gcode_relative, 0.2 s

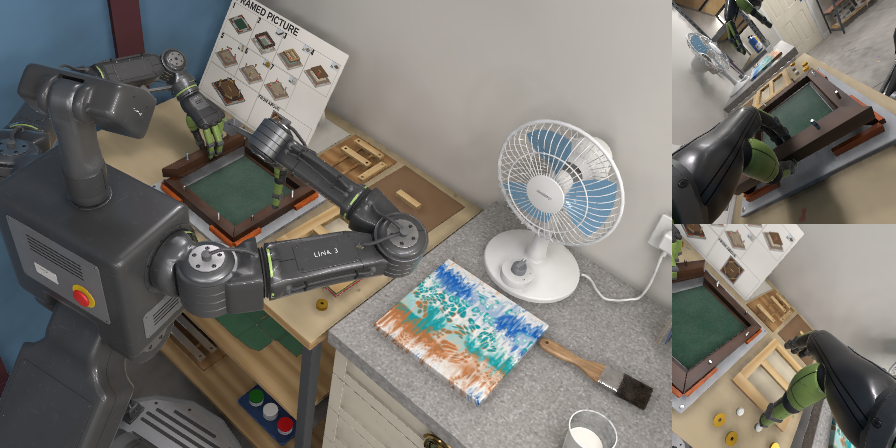R 412 -137 200, 0 0 -100, 100 0 0, 96, tips 15 -12 123, 21 106 124, 4 106 125, -13 107 122, -28 104 102. L 535 186 62, -7 -26 -96, 22 94 -27, 22, tips 15 -27 125, 23 -64 125, 6 -64 125, -10 -43 56, -22 -42 51. Base. Camera -531 -720 1191, 64 32 -70, 52 -85 8

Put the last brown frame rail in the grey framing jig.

T2 G91 G1 X-0.7 Y-1.8 Z-2.9 A1.6 B-0.1 C-0.1 S6.8
